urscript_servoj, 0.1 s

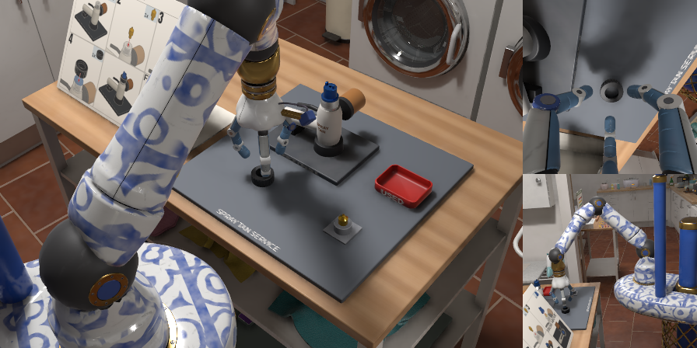R joints -13 40 39 104 -34 48 -123, 402 308 920, 0 -1 -100, -98 -21 0, 58, tips 0 -37 146, 32 19 146, -32 19 146. Torso joints 570. Base. Camera 88 -527 1699, 25 69 -68, 92 -39 -5
servoj([-0.2251, 0.7058, 0.6771, 1.8199, -0.5872, 0.8321, -2.1518])
rq_move(152)
set_thumb([0.000, -0.037, 0.146])
set_index([0.032, 0.019, 0.146])
set_middle([-0.032, 0.019, 0.146])
set_torso([0.570])
set_base([0.000, 0.000, 0.0000])

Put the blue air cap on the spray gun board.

servoj([-0.1811, 0.6354, 0.7340, 1.7564, -0.5124, 0.9560, -2.1982])
rq_move(171)
set_thumb([0.000, -0.033, 0.146])
set_index([0.028, 0.017, 0.146])
set_middle([-0.025, 0.014, 0.146])
set_base([0.000, 0.000, -0.0001])
